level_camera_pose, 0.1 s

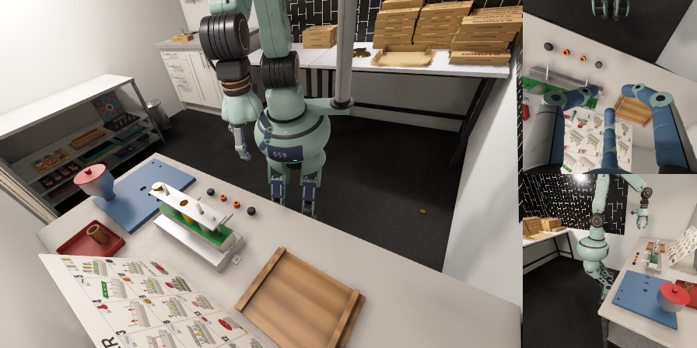R -83 335 497, -1 100 1, 70 1 -72, 40, tips 0 -28 146, 24 14 147, -24 14 147. Base. Camera 1397, -11 65 75, 99 17 0
R479584374499600501570501428040t500500500i500500500m500500500 B500500500

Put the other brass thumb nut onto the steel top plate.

Rt500500501 B495529534
